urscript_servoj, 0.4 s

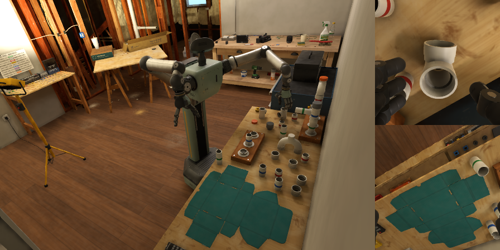R joints 11 135 -1 108 -74 42 31, 404 -496 401, 16 -1 -99, 14 99 1, 126, tips 0 -75 145, 23 74 147, 0 74 147, -23 74 147. L joints 115 53 -127 90 -73 15 101, 552 400 128, 0 0 -100, -92 40 0, 69, tips 0 45 144, 23 -42 146, 0 -42 147, -23 -43 146. Torso joints 710. Base. Camera 1309 -1167 1102, -67 50 -55, 66 74 -13
servoj([0.1962, 2.3648, -0.0210, 1.8840, -1.2930, 0.7393, 0.5382]) # right
rq_move(0) # right
set_thumb([0.000, -0.075, 0.145]) # right
set_index([0.023, 0.074, 0.147]) # right
set_middle([0.000, 0.074, 0.147]) # right
set_ring([-0.023, 0.074, 0.147]) # right
servoj([2.0115, 0.9184, -2.2150, 1.5774, -1.2779, 0.2562, 1.7697]) # left
rq_move(115) # left
set_thumb([0.000, 0.045, 0.144]) # left
set_index([0.023, -0.042, 0.146]) # left
set_middle([0.000, -0.042, 0.147]) # left
set_ring([-0.023, -0.043, 0.146]) # left
set_torso([0.710])
set_base([0.000, 0.000, 0.0000])

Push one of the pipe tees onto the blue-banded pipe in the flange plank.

servoj([0.1954, 2.3654, -0.0202, 1.8843, -1.2929, 0.7389, 0.5391]) # right
servoj([2.0047, 0.9335, -2.2215, 1.5479, -1.2807, 0.2544, 1.7460]) # left
rq_move(114) # left
set_index([0.023, -0.043, 0.146]) # left
set_middle([0.000, -0.043, 0.147]) # left
set_base([0.000, 0.000, -0.0003])
